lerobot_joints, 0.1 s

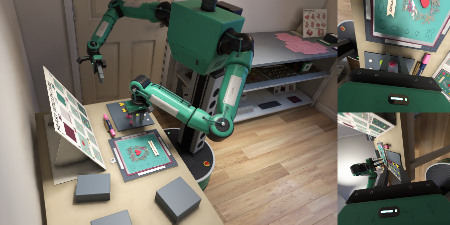R joints 35 79 -63 112 -36 34 1, 487 -282 944, 29 85 -44, -15 -41 -90, 31. L joints 54 26 -66 105 60 -103 140, 522 77 905, 0 0 -100, 95 -31 0, 23. Torso joints 692. Base. Camera 1092 727 1666, -61 -50 -62, -71 69 14
{"right_j1.pos": 34.6, "right_j2.pos": 78.6, "right_j3.pos": -62.7, "right_j4.pos": 112.2, "right_j5.pos": -35.6, "right_j6.pos": 33.6, "right_j7.pos": 0.6, "right_grip.pos": 28, "left_j1.pos": 53.7, "left_j2.pos": 26.1, "left_j3.pos": -66.0, "left_j4.pos": 105.5, "left_j5.pos": 59.6, "left_j6.pos": -103.0, "left_j7.pos": 140.5, "left_grip.pos": 21, "t1.pos": 692.1, "forward.pos": 0.0, "left.pos": 0.0, "turn_left.pos": 0.0}

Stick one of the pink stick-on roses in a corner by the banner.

{"right_j1.pos": 34.7, "right_j2.pos": 78.7, "right_j3.pos": -62.7, "right_j4.pos": 112.4, "right_j5.pos": -35.7, "right_j6.pos": 33.5, "right_j7.pos": 0.9, "right_grip.pos": 28, "left_j1.pos": 53.7, "left_j2.pos": 21.6, "left_j3.pos": -67.5, "left_j4.pos": 104.6, "left_j5.pos": 58.4, "left_j6.pos": -103.7, "left_j7.pos": 143.8, "left_grip.pos": 21, "t1.pos": 691.0, "forward.pos": -0.1, "left.pos": -0.1, "turn_left.pos": 0.0}
